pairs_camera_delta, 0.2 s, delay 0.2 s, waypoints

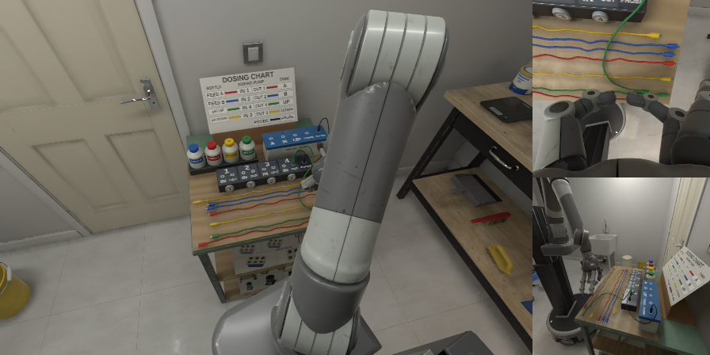R 199 35 949, -4 44 90, 97 -18 13, 15, tips 0 -20 158, 30 125 157, 0 18 160, -30 125 157. Base. Head -28 50. Camera 1664, 0 -64 -77

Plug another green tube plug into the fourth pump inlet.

position x=+66 y=-11 z=+8 rotation rx=-14.0 ry=-14.5 rz=-30.8 grip=+1 thumb thumb_x=+0 thumb_y=+0 thumb_z=+0 index index_x=+0 index_y=+0 index_z=+0 middle middle_x=+0 middle_y=+1 middle_z=+0 ring ring_x=+0 ring_y=+0 ring_z=+0 | base forward=+0 left=+0 turn_left=-0.1 | head pan=+0.3 tilt=+0.0
